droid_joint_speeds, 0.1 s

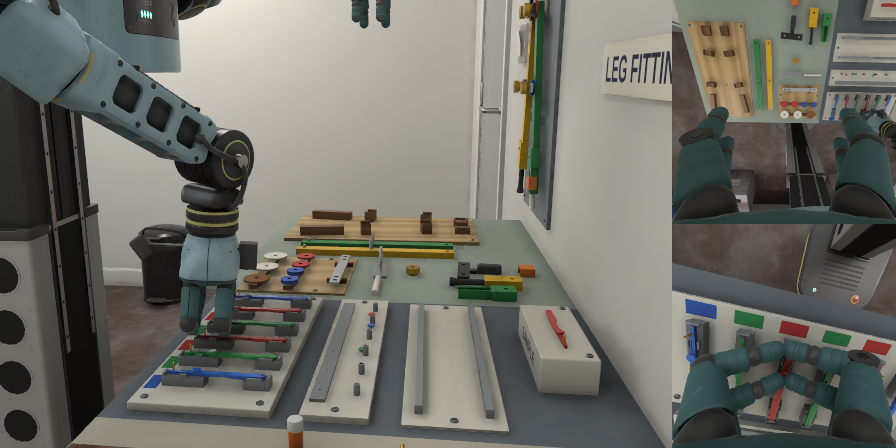R joints 46 71 -96 123 52 -64 -40, 268 -268 10, -8 -2 -100, -22 98 0, 0, tips 19 -6 108, 19 7 109, -19 8 109, -19 -8 109. L joints 114 39 -92 102 -69 99 -25, 434 125 409, 0 0 -100, 0 -100 0, 112, tips 19 66 131, 19 -66 131, -19 -66 131, -19 66 131. Torso joints 800. Base. Camera 515 -957 316, -13 97 -23, 99 13 -1

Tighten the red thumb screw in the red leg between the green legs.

[-0.25, 0.00, 0.29, -0.02, 0.01, 0.10, 2.08, 1.00, 0.000, 0.000, 0.000, 0.000, 0.000, 0.000, 0.000, 0.000, 0.000, 0.000, 0.000, 0.000, 0.00, 0.00, 0.00, 0.00, 0.00, 0.00, 0.00, 0.00, 0.000, 0.000, 0.000, 0.000, 0.000, 0.000, 0.000, 0.000, 0.000, 0.000, 0.000, 0.000, 0.000, 0.000, 0.000, 0.00]
